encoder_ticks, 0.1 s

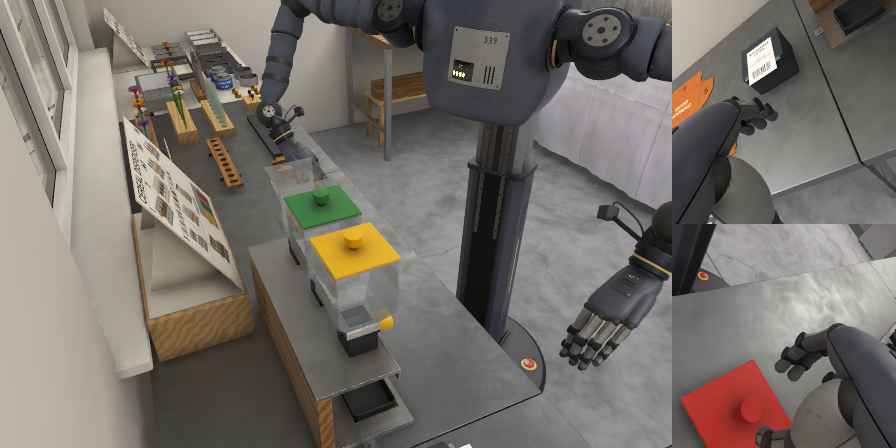R joints 38 97 -94 104 139 -44 -126, 215 -431 93, 0 1 -100, -1 100 1, 53, tips 15 13 124, 23 80 125, 6 80 125, -10 40 66, -21 39 59. L joints 41 89 -73 113 64 -24 17, 430 398 165, 0 0 -100, -94 34 0, 96, tips 15 23 117, 22 -117 118, 4 -118 118, -12 -118 115, -28 -115 95. Torso joints 810. Base. Camera 1150 464 819, -63 -54 -56, -62 78 -5
2477,3147,981,3227,3631,1552,610,53,15,13,124,23,80,125,6,80,125,-10,40,66,-21,39,59,2512,3063,1213,3334,2775,1774,2239,96,15,23,117,22,-117,118,4,-118,118,-12,-118,115,-28,-115,95,810,0,0,2048

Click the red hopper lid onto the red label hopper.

2464,3108,961,3187,3651,1573,572,53,15,13,124,23,80,125,6,80,125,-10,40,66,-21,39,59,2512,3064,1213,3333,2776,1775,2237,96,15,23,117,22,-117,118,4,-118,118,-12,-118,115,-28,-115,95,810,0,0,2048
